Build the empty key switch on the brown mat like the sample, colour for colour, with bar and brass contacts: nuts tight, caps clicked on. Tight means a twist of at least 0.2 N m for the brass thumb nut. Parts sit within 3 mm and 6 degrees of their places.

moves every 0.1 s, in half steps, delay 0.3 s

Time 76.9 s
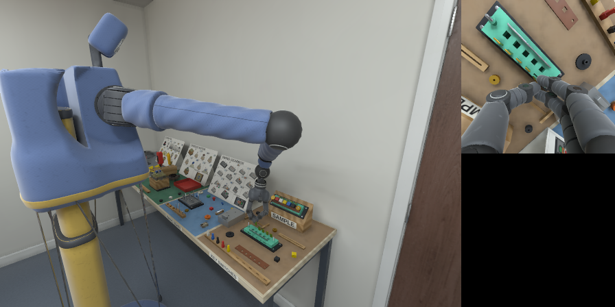C515 R536661512489599497401489513000t500493675i515506677m485502676e540527419

hold
R496496498
Rt500516492
hold
hold
R497506500498506501500
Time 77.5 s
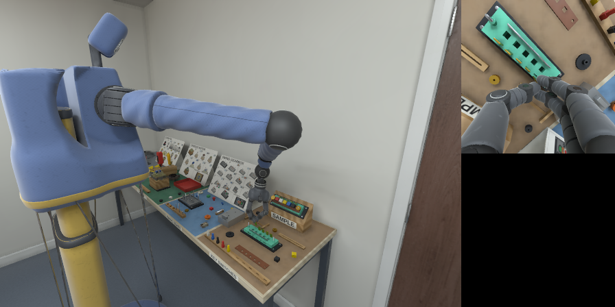C515 R536661512489599497401490513000t500493675i515506677m485502676e540527418

R499512498497510503500
R499512498498508501500
R496510498
R493506498
hold
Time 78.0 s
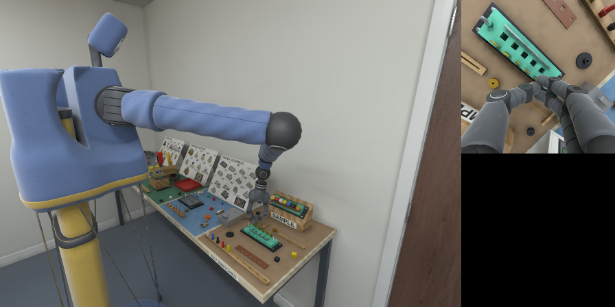C515 R536663512488599496402489518000t500493675i515506677m485502676e540528419

R497496503
R498496504
hold
R496498501
R496500498504500505500
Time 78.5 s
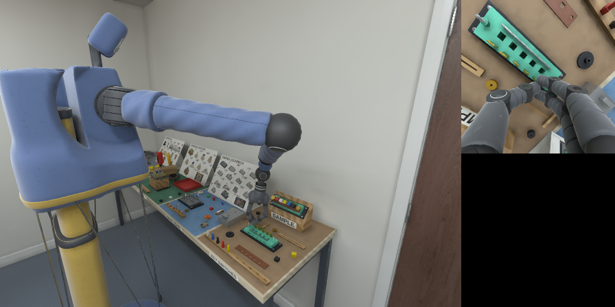C515 R536665512488599496402489518000t500493675i515506677m485502676e540529419

R499500496511500509500
R503498492516500513500e486498456
R506498492517500514500e485498455
R505500493517500514500e487502464
R503502495515500511500
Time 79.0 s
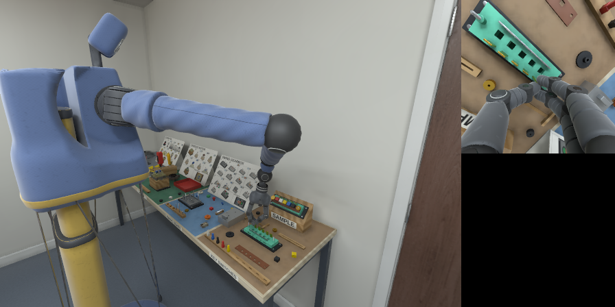C515 R536665512483599501403483518000t500493675i515506677m485502676e539529417

R500500497508500506500
R497498500
hold
hold
Rt500512494i500487494m500491496
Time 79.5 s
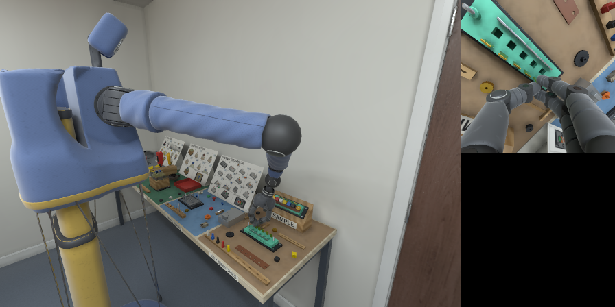C515 R537666511473596512405472515000t500493675i515506677m485502676e536529408

Rt500504498i500496498m500497499
R497498500t500499500i500501500m500501500
Rt500498500i500502500m500502500
Rt500497500i500503500m500503500
Rt500496500i500504500m500504500
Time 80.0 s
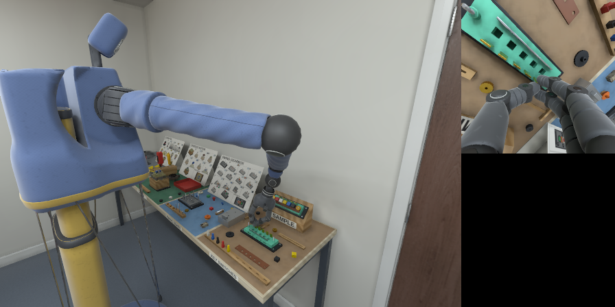C515 R537666511473596512405472515000t500492675i515507677m485503676e536529408

Rt500488501i500512500m500512501
Rt500487501m500512501
Rt500493501i500507500m500510501
Rm500506501
R497492500
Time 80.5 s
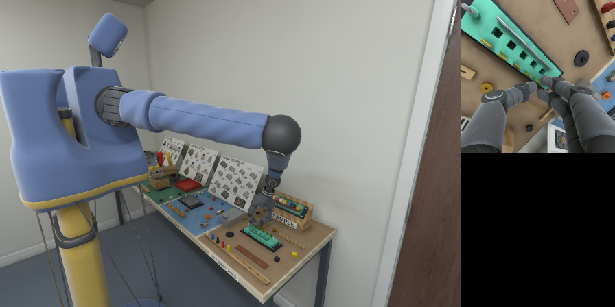C515 R537666511473596512405472515007t500483676i515515677m485511677e536529408

R493474498503500500500
R484458493504498502500
R455460478507494502500
R428472465511492504500
R411486455512492505500
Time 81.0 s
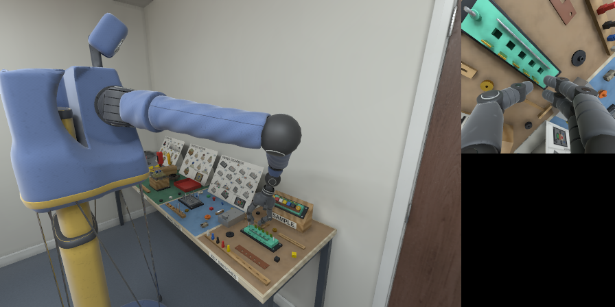C515 R536663510473595513405471515017t500479676i515519678m485519678e535528407

R406496452512490508500e464492431
R407500453512490508500e465492438
R408498455512490508500e462496438
R407498453512490508500e461496439
R408502455512490508500e463494445
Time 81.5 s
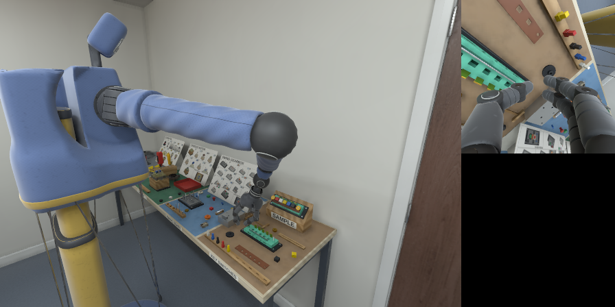C515 R515658499468592520406466504017t500479676i515519678m485519678e528526390

R415518457512490508500
R432536466511492507500
R459544480508494506500
R486542493
R497524500
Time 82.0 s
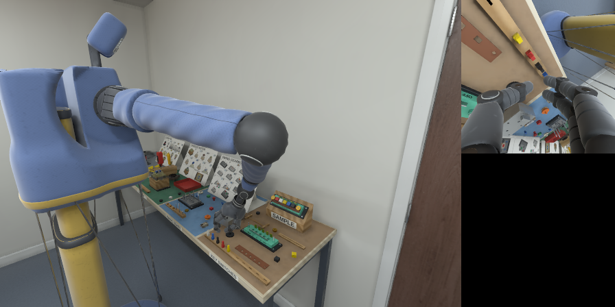C515 R492661487460588527408461491017t500479676i515519678m485519678e518524375

hold
hold
R497496500
Rt500503500i500497500m500496500
Rt500504500
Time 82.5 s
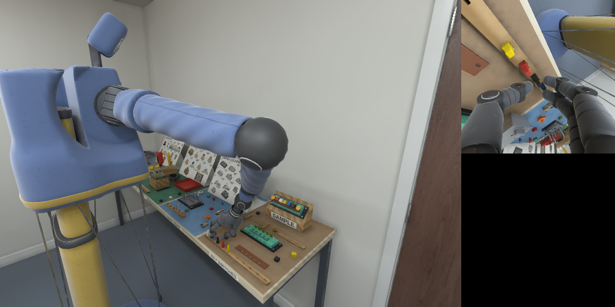C515 R488669486457586528410459488017t500479676i515519678m485519678e518527375

Rt500504500i500496500m500495500
Rt500504500i500496500m500495500
Rt500504500m500496500
Rt500504500i500496500m500495500
Rt500504500i500496500m500495500
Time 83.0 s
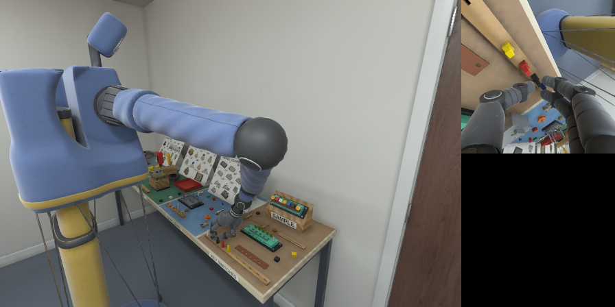C515 R488669486457586528410459488010t500483676i515516678m485515678e518527375

Rt500504500i500496500m500495500
Rt500499500i500501500m500499500
Rt500504498i500497499m500497499
Rt500509496i500492497m500494497
Rt500513494i500489496m500491496
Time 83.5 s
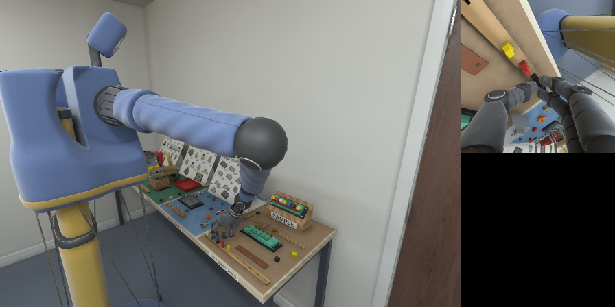C515 R488669486457586528410459488000t500488677i515512678m485508678e518527375

R497494500m500493496
R497480500t500511495i500488495m500494497
R500462503500500497500
R510442502499500493500
R525430502495500488500
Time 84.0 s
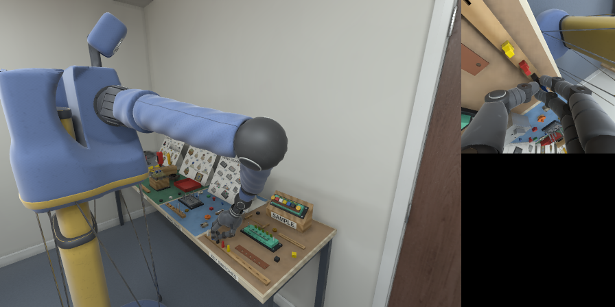C515 R488668486457586528410459488000t500491675i515512678m485503675e518527375

R555444503495500485500
R578468505495498485500
R593486504494500484500
R596496505494500484500
R596496505494500484500e517492520
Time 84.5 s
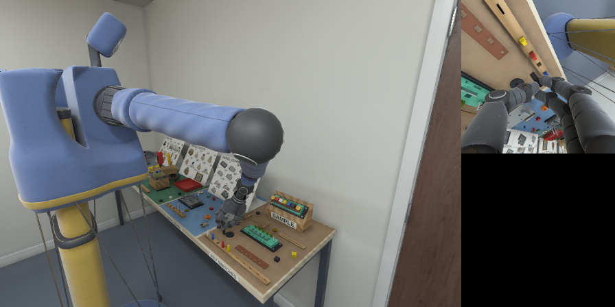C515 R498654486466590527406468489000t500491675i515512678m485503675e514522370

R595496503494500484500
R595496503494500481500
R592498503494500481500
R590502504494500484500
R582510504495500485500
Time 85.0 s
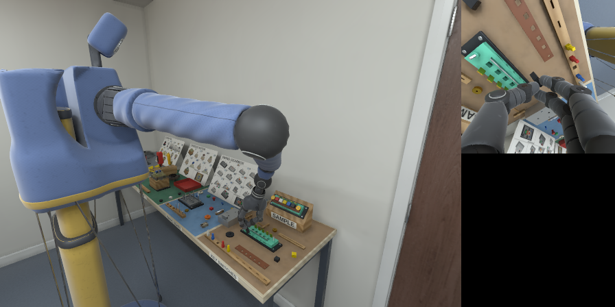C515 R528653487481596522402483490000t500491675i515512678m485503675e519521375

R555520503497500487500
R525526502497500490500
R507518499
hold
hold
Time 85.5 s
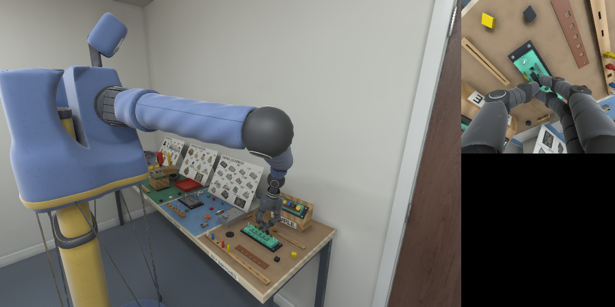C515 R547657488491598518401493490000t500491675i515512678m485503675e522522380

hold
R498506501502502499500
R498514501503502500500t500509496i500487494
R496514501
R496510501
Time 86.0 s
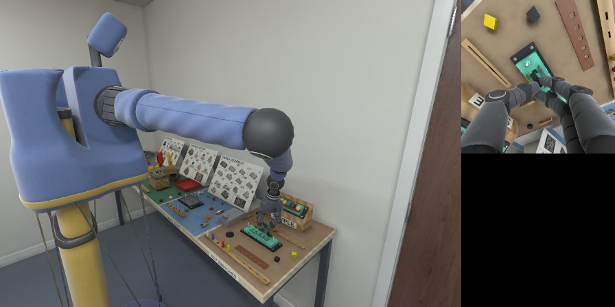C515 R548659488493598518401495491000t500491675i515512678m485503675e523523381

R494506502
R493502501
R490500501
R490502501501500502500
R499502498503502516500
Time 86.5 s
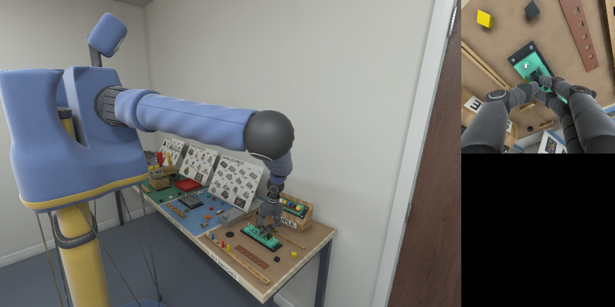C515 R547662488493598519401494491000t500491675i515511677m485503675e523524382

R512500495506506532500
R517500496508506538500
R517502496508504538500e520506536
R517504496507502536500
R514504498507502533500
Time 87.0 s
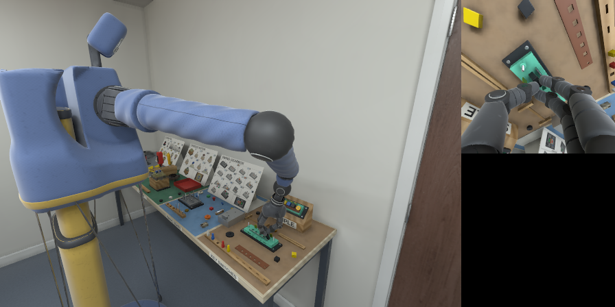C515 R548663487478595523402479494000t500491675i515511677m485503675e524525383

R507500499505502522500
hold
hold
hold
hold
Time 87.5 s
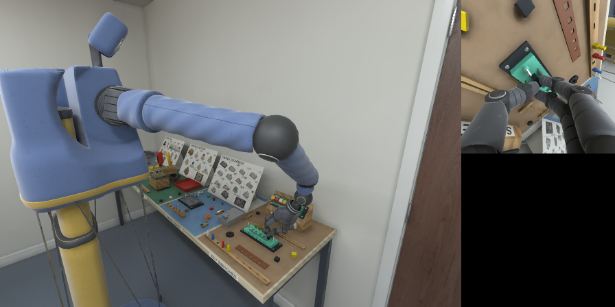C515 R551665487454584529411454494000t500491675i515511677m485503675e529527392

hold
Rt500505498i500493497m500498499
Rt500499500i500499500m500499500
Rt500498500i500501500m500502500
Rt500498500i500503500m500503500
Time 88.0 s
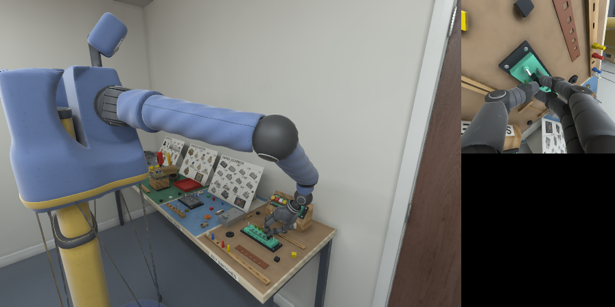C515 R551664487455584529411455493000t500491675i515511677m485503675e529527392

Rt500497500i500504500m500504500
Rt500492500i500508500m500511501
Rt500490501i500507500m500512502
Rt500488502i500503500m500510502
Rt500488502m500506501
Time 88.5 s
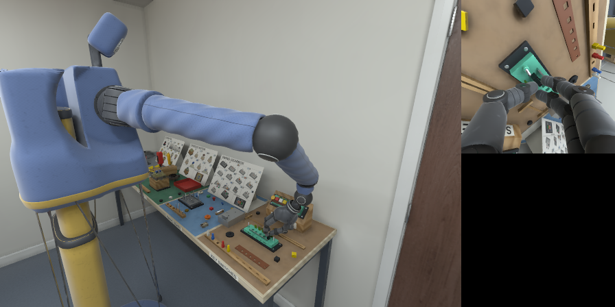C515 R551664487455584529411454493000t500488675i515515678m485506676e529527392

Rt500488503
R494490502t500488504m500502501
R487472503t500488504
R463466506500498500500t500489504
R424476507500498497500t500498501
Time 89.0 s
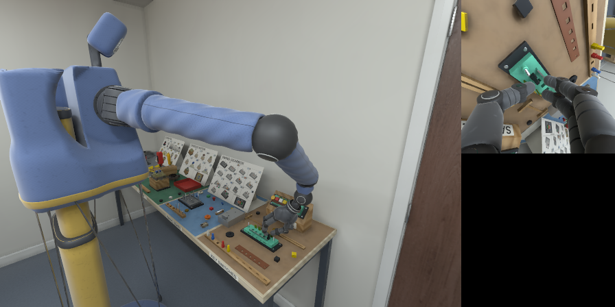C515 R551664487455584529411454494014t500482674i515519678m485518677e529527392

R397488509500498497500t500505499
R392492509502498499500t500508499
R393496510t500506499
R393498510502498499500
R393498510
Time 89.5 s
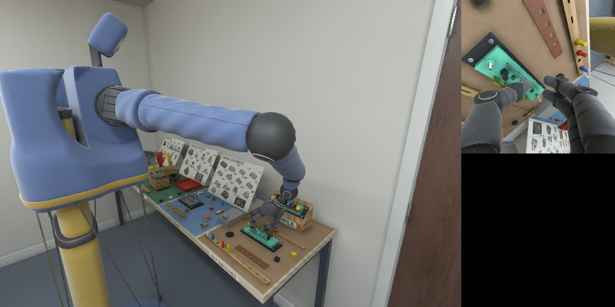C515 R534659489456585528410456492022t500474678i515519678m485519678e524525384

R391498511502498499500
R390498510503498500500e491498487
R393496510503498500500
R400506509502498499500
R409526507502498499500
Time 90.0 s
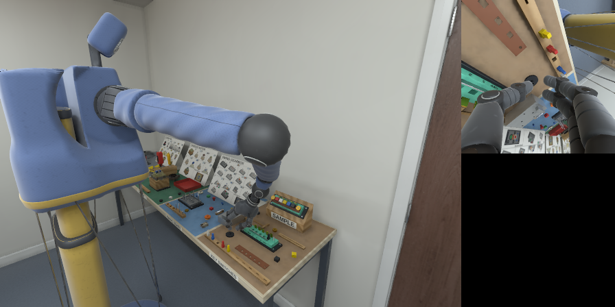C515 R501659492457586528410458490018t500478677i515519678m485519678e520525377

R434540506
R470544502
R492534499
R497514500502500499500
hold
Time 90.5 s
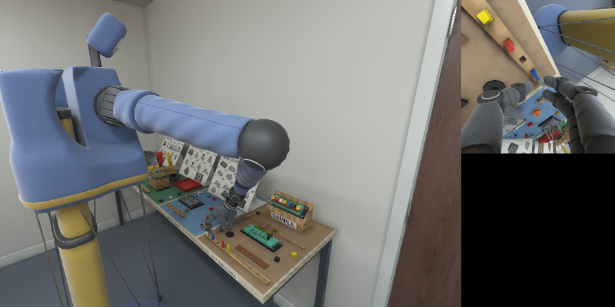C515 R482665493458586528409459489018t500478677i515519678m485519678e520529379

hold
hold
Rt500506500i500496501m500494500
hold
Rt500506500i500495500m500494500
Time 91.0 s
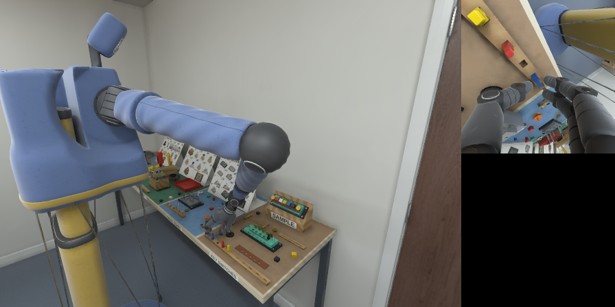C515 R482669493458586529409460488018t500478677i515519678m485519678e521531380

Rt500506500i500494500m500494500
Rt500506500i500494500m500494500
Rt500506500i500494500m500494500
R497488500t500502499i500498499m500499499
R497470500t500506497i500495497m500496498
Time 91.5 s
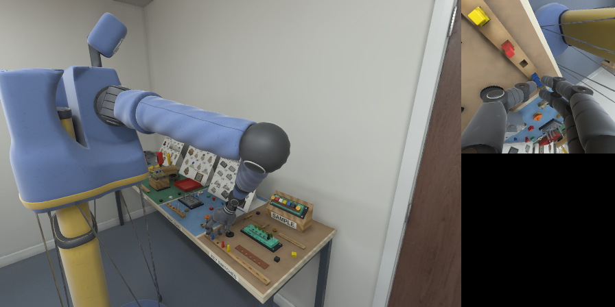C515 R482669493458586529409459488003t500487677i515513678m485512679e521531380

R504448502499500496500t500511494i500490495m500493496
R518430503497500490500t500514493i500488495m500491496
R544436499494500487500i500488495
R574460500495498485500i500487495
R593480502495498485500m500495498e504482502
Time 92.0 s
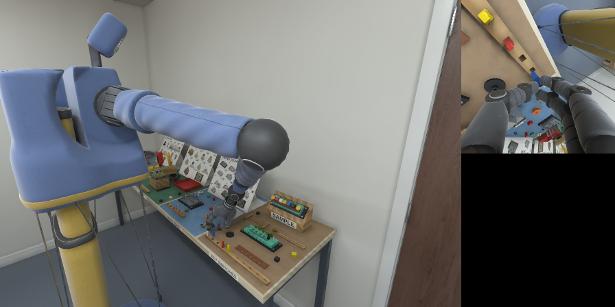C515 R483661493460587529408462489000t500491676i515512678m485505676e519528377

R598492500494500484500
R598496500494500484500
R597498499494500484500
R599496499494500481500
R597496499494500481500
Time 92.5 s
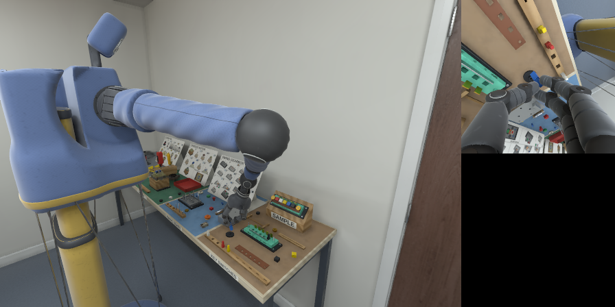C515 R506653493473593524404474490000t500491676i515512678m485503676e519523376

R594500499496500483500
R592506500496500483500
R572514501495500485500e513500518
R543526500497500490500e511502516
R518524500499500493500
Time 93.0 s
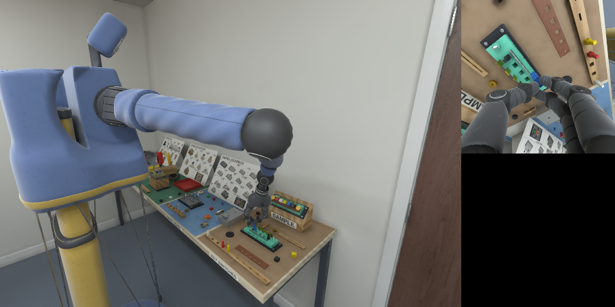C515 R534654493487597521401488490000t500491676i515512678m485503676e522523380

R502512499499500496500
hold
hold
R497496500
R497500500502500499500
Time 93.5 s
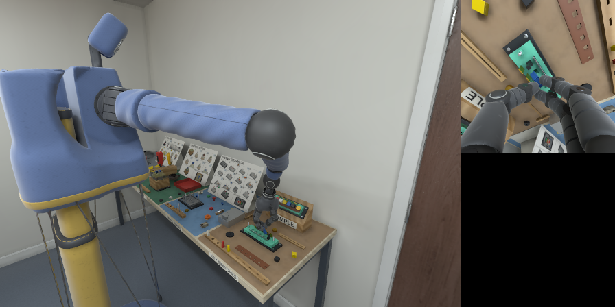C515 R544659493493598519401495490000t500491676i515512678m485503676e524524384

R497510500505500496500
R496514498506500495500
R494510500
R491506502
R491504502t500511495i500486494
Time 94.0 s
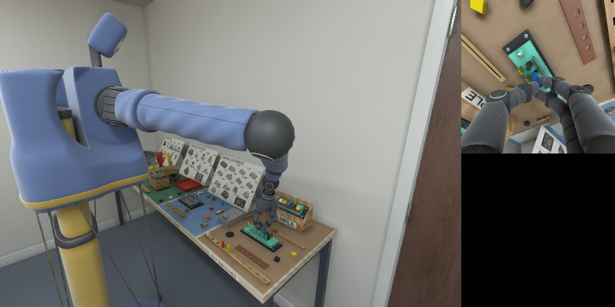C515 R544661493495598520401497490000t500491676i515512678m485503676e524524383

R491502502
R490500501
R496500498501502507500
R507500496505504522500
R515500495509504535500
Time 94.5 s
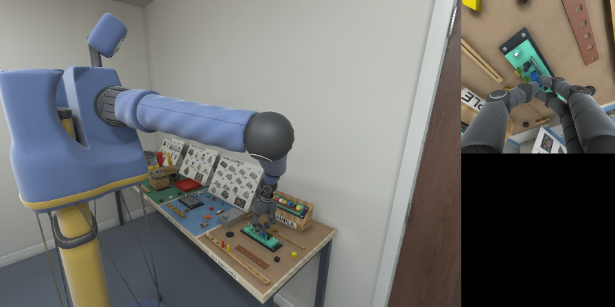C515 R542663493495598522401497490000t500491676i515512678m485503676e523525382

R517500496508504538500
R517502496508504538500
R516504497507502536500
R511502498505500527500
hold
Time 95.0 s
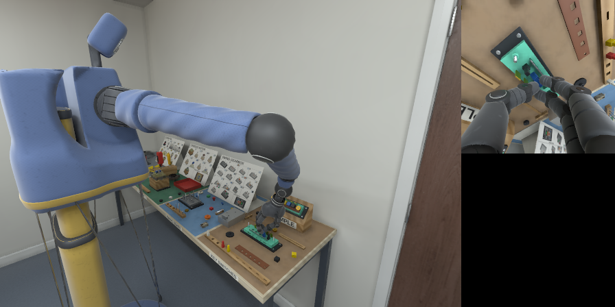C515 R545664492472592528404473493000t500491676i515512678m485503676e525526385

R497496500501500502500
hold
hold
Rt500505498i500493497m500497499
Rt500499500i500499500m500499500
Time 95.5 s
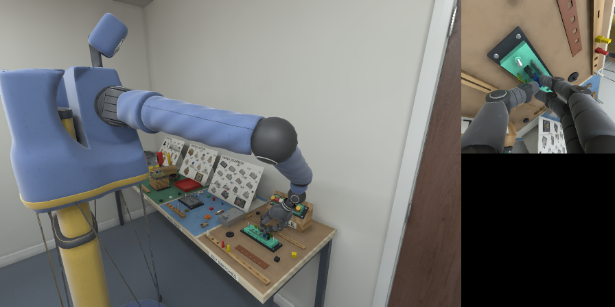C515 R547664492457585531410458492000t500491676i515512678m485503676e527529390

Rt500499500i500501500m500502500
Rt500498500i500503500m500503500
Rt500497500i500504500m500505500
Rt500491500i500508500m500511501
Rt500489500i500508499m500512501
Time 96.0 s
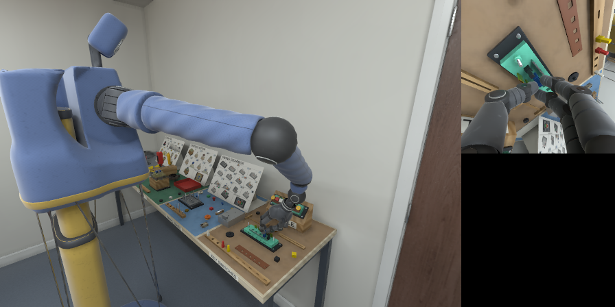C515 R547664492457585531410458492000t500489676i515513679m485504676e528529390

Rt500488501i500504500m500510502
Rt500488502i500501500
Rt500489503i500499500m500503501
R497490500t500489503
R492472499t500488504i500499500
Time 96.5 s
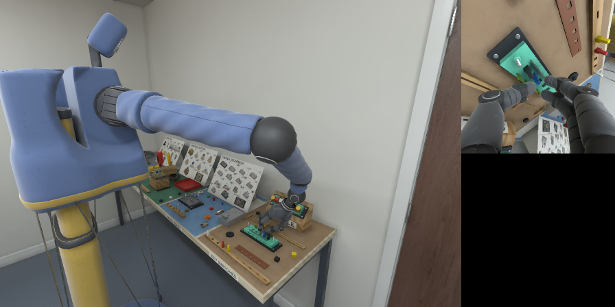C515 R547664491458585531410458492013t500483674i515521678m485517677e528528390

R472468489m500501500
R441476474t500500501e482482463
R418486462500498500500t500506499
R411492463t500507499
R409496462500498500500
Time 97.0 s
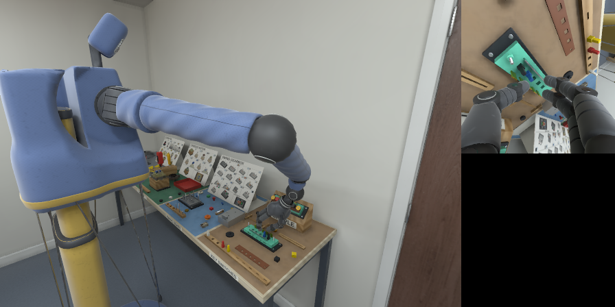C515 R543660490458585531410458492025t500471678i515520678m485519678e526527387

R412496462500496500500
R412498462
R411500460500498500500
R418510465500498500500
R430528470500498500500
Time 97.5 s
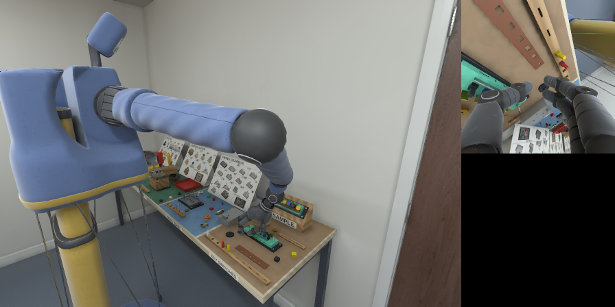C515 R519658479458586530409459490019t500478677i515520678m485519678e516523372

R452540478500498500500
R478542490
R494530500
R498512501
hold
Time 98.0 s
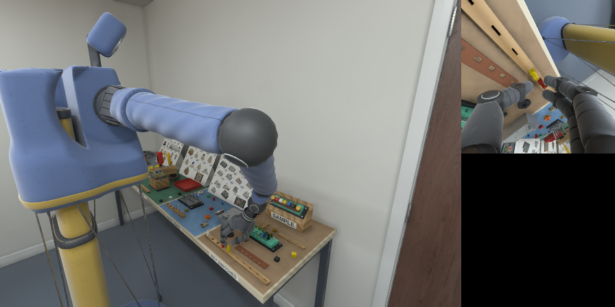C515 R501666471458586529409459488018t500479677i515520678m485520678e510522365

hold
hold
hold
Rt500505500i500495500m500495500
hold
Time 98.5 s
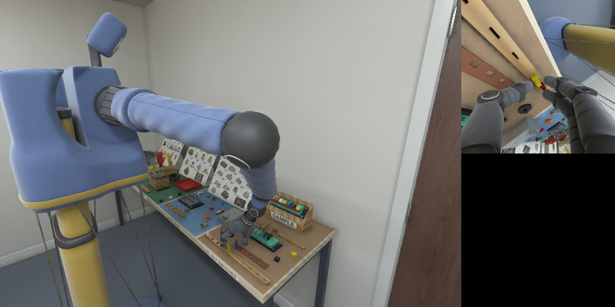C515 R501669471458586529409459488018t500479677i515520678m485520678e511523366

Rt500505500i500495500m500495500
Rt500505500i500495500m500495500
Rt500505500i500495500m500495500
Rt500505500i500495500m500495500
Rt500505500i500495500m500495500
